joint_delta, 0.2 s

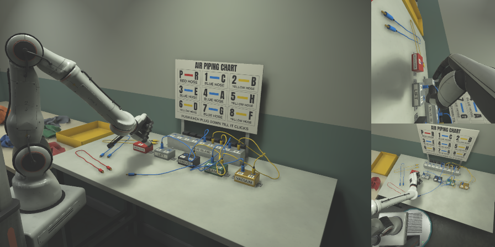R joints 46 -2 141 -58 -51 11, 527 -252 106, 55 -43 -71, 78 56 27, 9, tips 24 45 155, 25 89 157, 9 61 106, -14 57 94, -30 56 84. Torso joints 471. Base. Camera -664 -718 596, 93 22 -30, 24 -97 1

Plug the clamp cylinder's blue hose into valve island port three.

R572516481387428703499t500500500i500500500m500500500r500500499l500500500 B500500500
